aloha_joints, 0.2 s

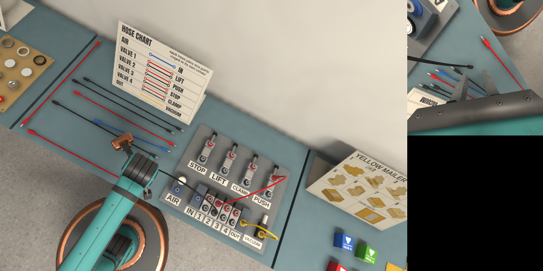R joints -16 -26 121 11 80 -63, 386 136 122, 2 20 -98, -98 21 2, 33. Base. Camera 369 -26 961, 33 9 -94, 68 -72 17
[-0.277, -0.451, 2.110, 0.194, 1.404, -1.100, 0.30, 0.000, 0.000, 0.000]

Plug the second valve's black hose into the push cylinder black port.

[-0.375, -0.371, 2.109, 0.217, 1.384, -1.392, 0.30, 0.000, 0.000, 0.000]
